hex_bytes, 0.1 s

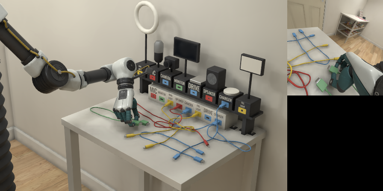R -28 791 1505, 30 95 -10, -31 0 -95, 7, tips 18 30 108, 18 61 109, 6 44 66, -10 40 59, -21 40 53. Base. Camera 809, 0 41 91, 100 -1 0

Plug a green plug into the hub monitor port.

800800800800800800FFF80080E8018008008008008007F48008008007FC80E7EA800800800
